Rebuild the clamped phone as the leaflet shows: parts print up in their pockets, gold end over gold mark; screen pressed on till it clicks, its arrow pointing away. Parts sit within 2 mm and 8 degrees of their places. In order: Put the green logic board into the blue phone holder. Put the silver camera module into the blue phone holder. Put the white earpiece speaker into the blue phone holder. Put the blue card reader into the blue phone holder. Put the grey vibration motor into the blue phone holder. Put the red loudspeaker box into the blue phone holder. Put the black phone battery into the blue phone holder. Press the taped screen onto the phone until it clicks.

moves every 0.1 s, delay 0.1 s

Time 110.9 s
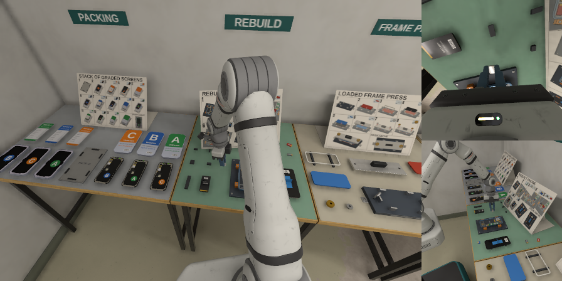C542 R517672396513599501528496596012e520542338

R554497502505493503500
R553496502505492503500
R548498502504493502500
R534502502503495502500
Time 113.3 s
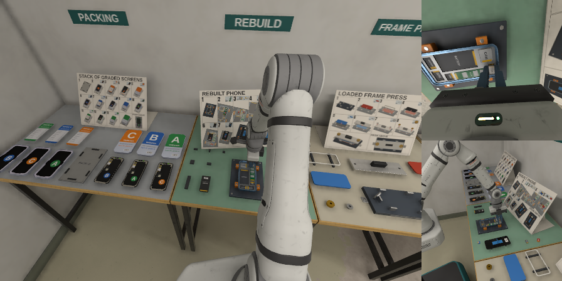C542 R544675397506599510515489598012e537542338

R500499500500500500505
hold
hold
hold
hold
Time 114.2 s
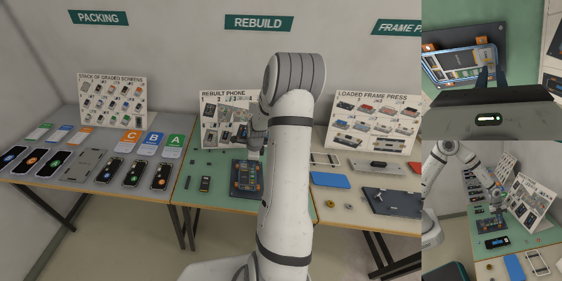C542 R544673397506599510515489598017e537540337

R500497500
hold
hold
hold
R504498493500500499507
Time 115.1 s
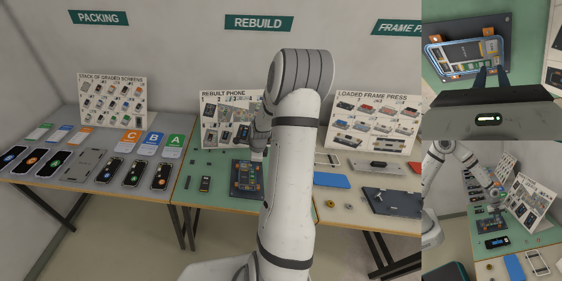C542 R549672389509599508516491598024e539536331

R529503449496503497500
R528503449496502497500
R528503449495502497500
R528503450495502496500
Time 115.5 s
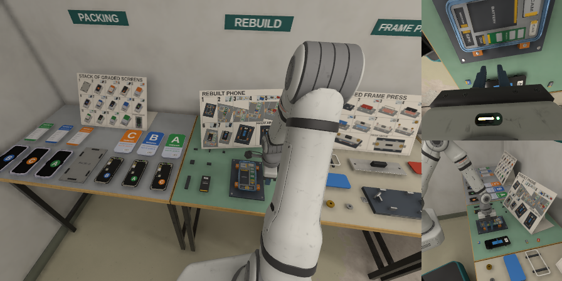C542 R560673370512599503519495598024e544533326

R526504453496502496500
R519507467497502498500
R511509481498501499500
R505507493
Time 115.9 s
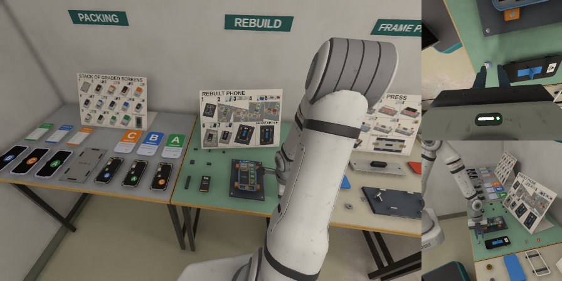C542 R571676351516599497522499598024e551532322

R501502497499500499500
hold
hold
hold
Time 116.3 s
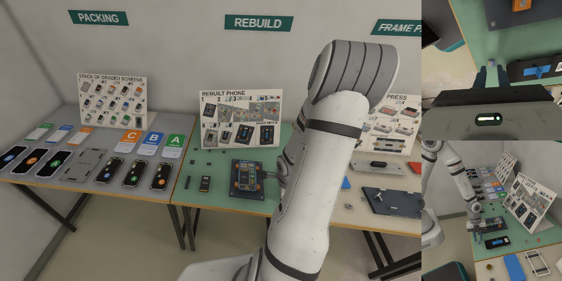C542 R571677350517598496522500598024e551532322

hold
hold
R500507500
R500513500500501500500
R500513500
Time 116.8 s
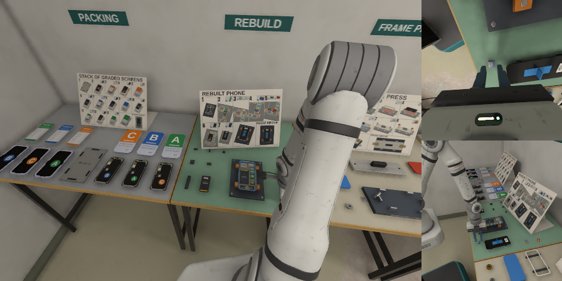C542 R571680350517598496522500597024e552534325

R500510500
R499505500
hold
hold
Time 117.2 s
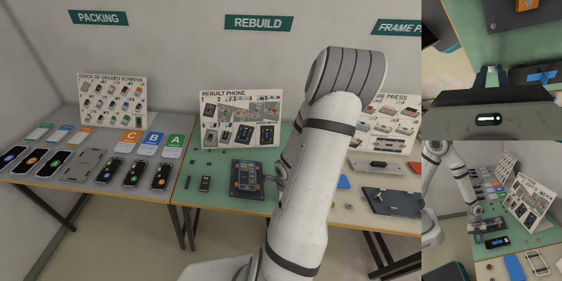C542 R571682350517598496523500597024e553536327

hold
R500500500500500500488
hold
hold
hold
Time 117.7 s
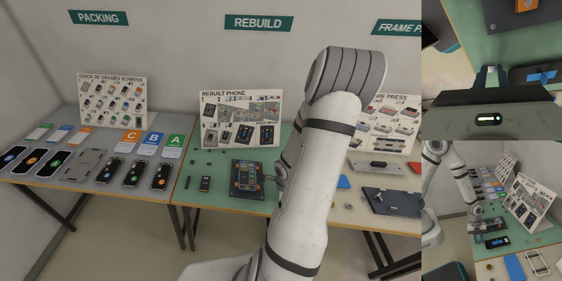C542 R571682350517598496523500597017e553536327

hold
hold
R500495500
R500487500500499500500
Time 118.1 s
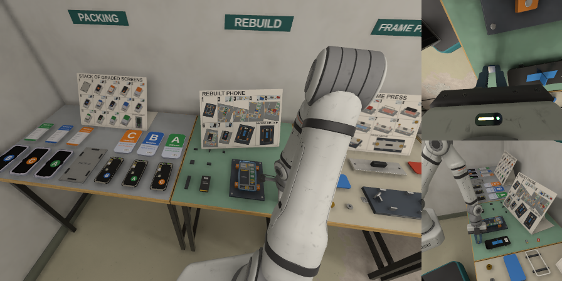C542 R571682350517598496523500597015e552535327

R497481502499489501500
R491481506497471503500
R486485510495457504500
R484492513494450504500
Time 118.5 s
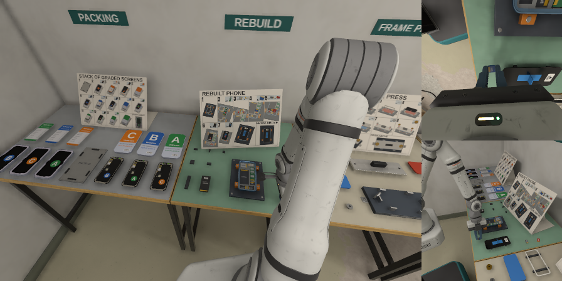C542 R568674352515599498486504599015e548530321

R484497514494447504500
R483498513495445504500
R483498513496445503500
R483498513497445503500
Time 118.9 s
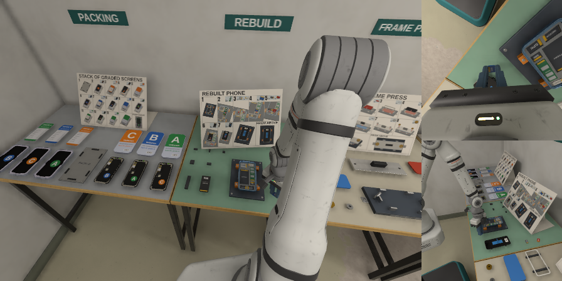C542 R562673357512599500426508567015e546530321

R483498513497446502500
R484498513497446502500
R483498513498445501500
R483498513499445501500
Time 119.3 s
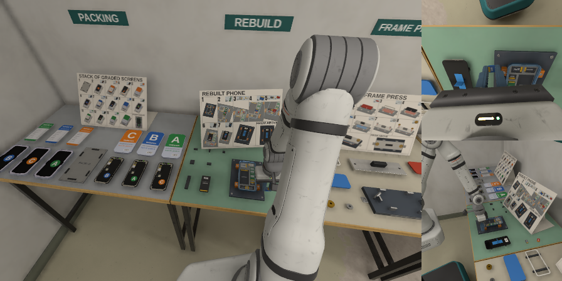C542 R554672363507600504402508484015e542530322

R483497512499445500500
R484497513499445500500
R484498513500446500500
R484499513501447500500
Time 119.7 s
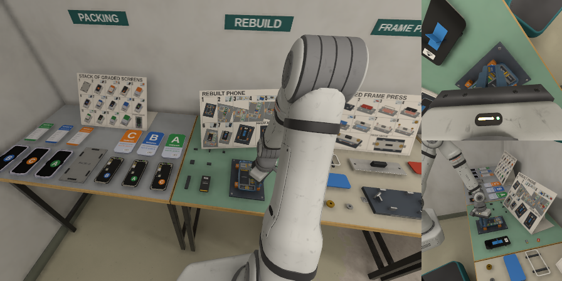C542 R546671368503600507443507418015e539530323

R486501510501456499500
R491504506501470499500
R495505504501483500500
hold
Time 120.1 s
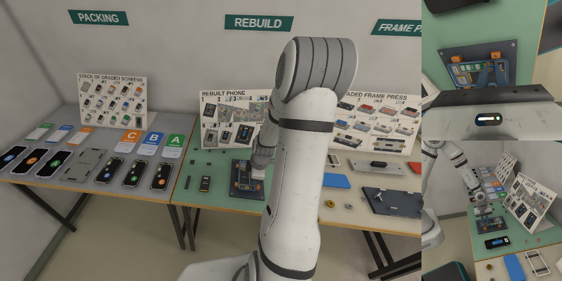C542 R542672371501600509486509401015e538531324

hold
R500500499
hold
hold
hold
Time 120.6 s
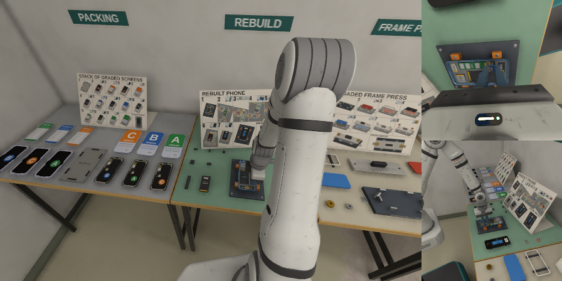C542 R542673371500600509488509401015e538532325

hold
R502503501500500499500
R503506501
R502507501500500499500
R501505500
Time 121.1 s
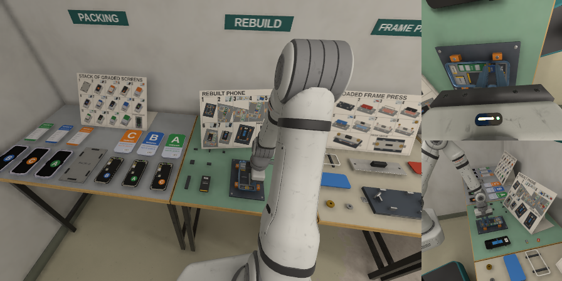C542 R543674372501600509489509401015e538532326

R500503499
R499502499
R499502499
R498501499
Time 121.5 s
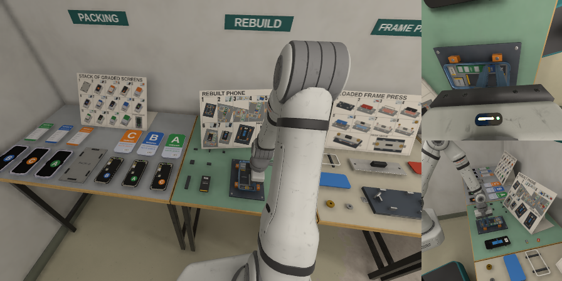C542 R543676372501600509489509401015e538533328

hold
hold
hold
R500500499500500500510
R500500499500500500505
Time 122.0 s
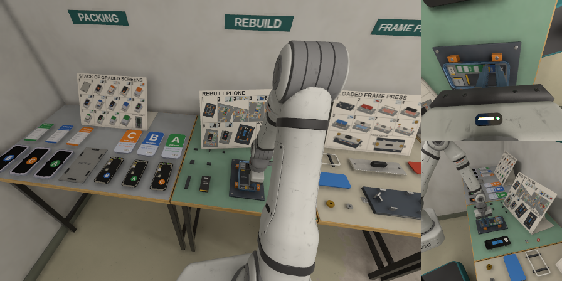C542 R542676371502600509489510401015e538533328

hold
R500500500
hold
R500497500
R500493500
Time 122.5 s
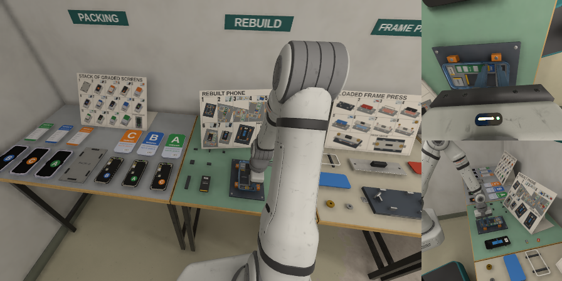C542 R542676371502600509489509401020e538533328

R500492500
R500494500
R500496501
hold
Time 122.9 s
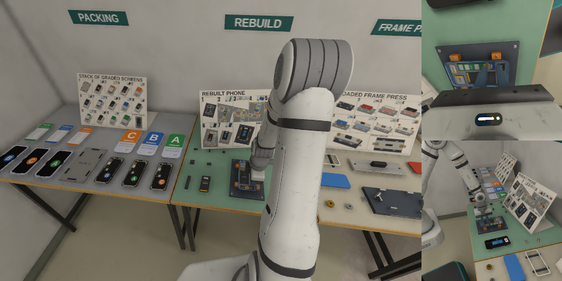C542 R542673371502600509489509401020e537532325

hold
hold
R505499504500500501500
R512497509
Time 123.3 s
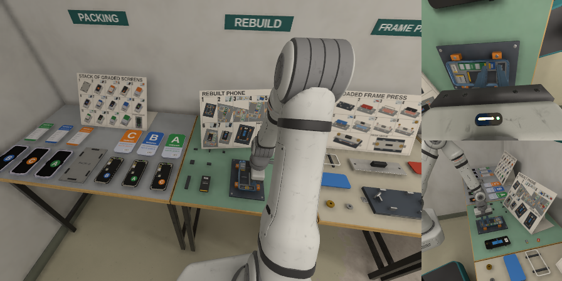C542 R543673372501600509489509401020e538532325

R524498519499501502500
R534500527499501503500
R541502533499501504500
R543502535499501504500
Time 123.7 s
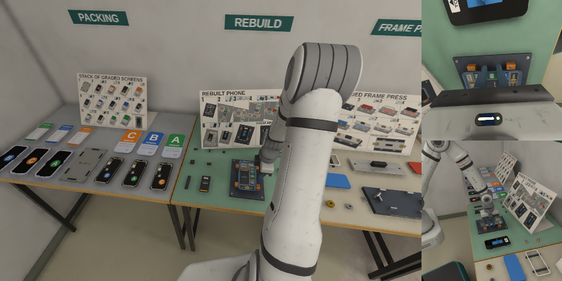C542 R554672381498600508487508401020e543534328

R543502535499501504500
R543502535499501504500
R543501534499502504500
R544501534499502504500
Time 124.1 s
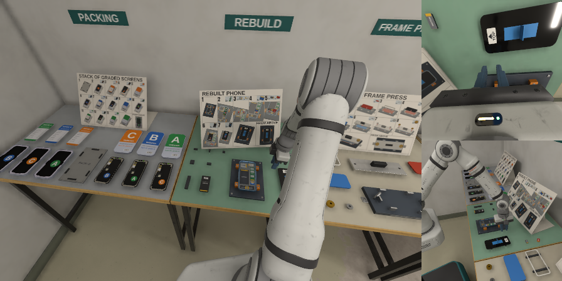C542 R574673398491599506485504401020e558546337

R544502535499501504500
R543502535499501504500
R541503534499501503500
R538504531499501503500
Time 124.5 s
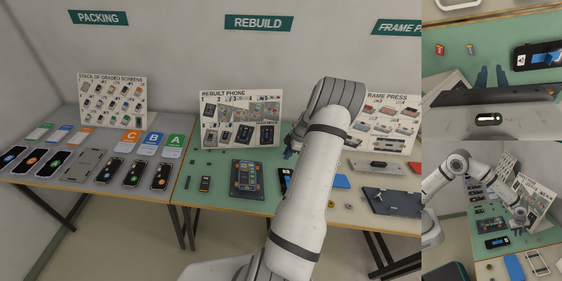C542 R592674413485599503483501401020e569560345

R528507522500501502500
R515508512
R506505504
R502502501500500500500
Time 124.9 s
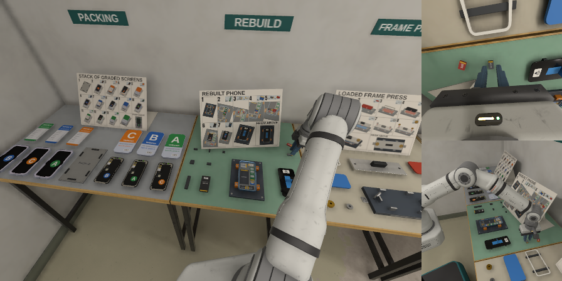C542 R600677419483599503483500402020e574570348

hold
hold
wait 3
R498505501
R497511501
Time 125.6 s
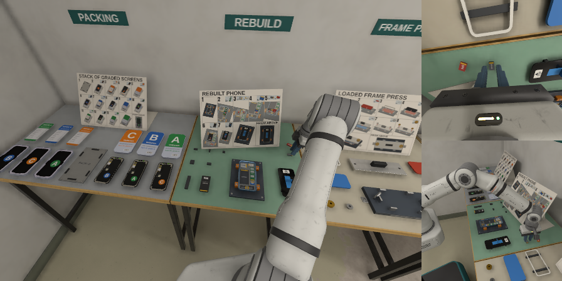C542 R600677420483598503483500402020e574570349

R497512501
R499509500
R500505500
hold
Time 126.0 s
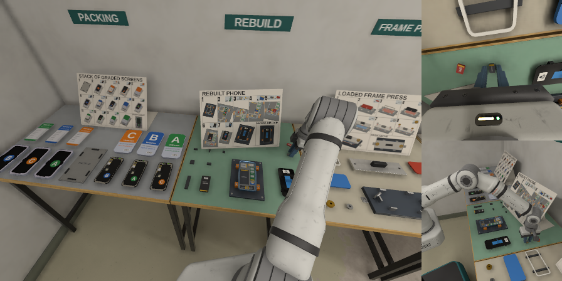C542 R599682420483598503483500402020e574573350

hold
hold
R500499499500500500490
hold
hold
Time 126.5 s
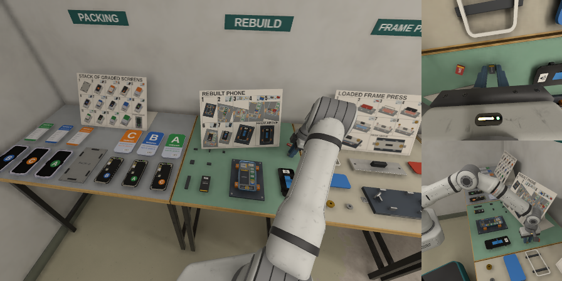C542 R599682420483598503483500402020e574572350

hold
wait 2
R500495500
R500488500
R491482494
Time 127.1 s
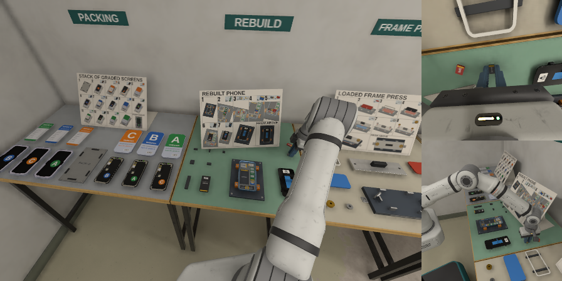C542 R599680420483598503483500402013e574571349

R477481482499500499500
R465485473498500497500
R458491468497499497500
R455496466496499497500
